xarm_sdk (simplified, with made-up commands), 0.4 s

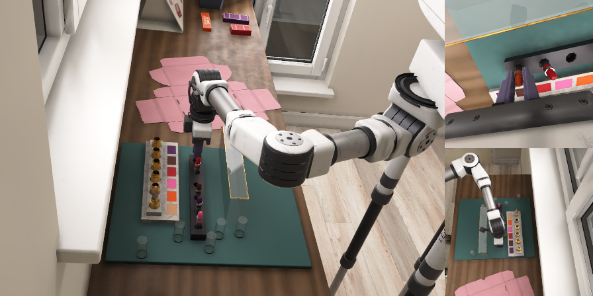R 690 -167 865, 1 1 -100, 0 100 1, 15. Base. Camera 803 848 1723, -14 -76 -63, -99 7 13
arm.set_servo_cartesian([690.1, -167.5, 865.0, 179.7, 0.6, -179.7])
arm.set_gripper_position(114)
base.move(0.0, 0.0, 0.0)

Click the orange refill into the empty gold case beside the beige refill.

arm.set_servo_cartesian([690.1, -167.4, 870.0, 179.7, 0.6, -179.7])
arm.set_gripper_position(0)
